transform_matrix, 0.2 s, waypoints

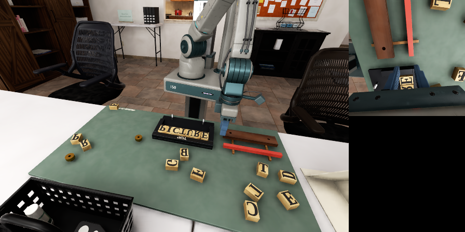R 430 254 97, 0 0 -100, 99 16 0, 32. Base. Camera 927 263 476, -75 -32 -57, -40 92 1
matrix: -0.163 0.987 0.001 0.430 0.987 0.163 -0.001 0.254 -0.001 0.001 -1.000 0.097; gripper: 0.032
base: 0.000 0.000 0.000

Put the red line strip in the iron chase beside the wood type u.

matrix: -0.168 0.986 0.003 0.424 0.986 0.168 -0.003 0.373 -0.004 0.002 -1.000 0.085
base: 0.000 0.000 0.001
